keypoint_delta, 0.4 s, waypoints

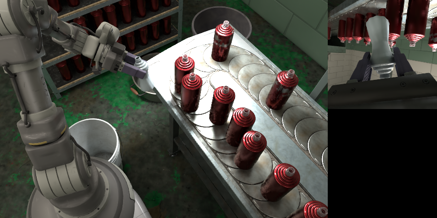R -85 721 619, 89 44 -15, 3 28 96, 48. Camera 1717, -2 84 54, 100 2 0

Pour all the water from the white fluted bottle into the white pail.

R386577483525479570491493538
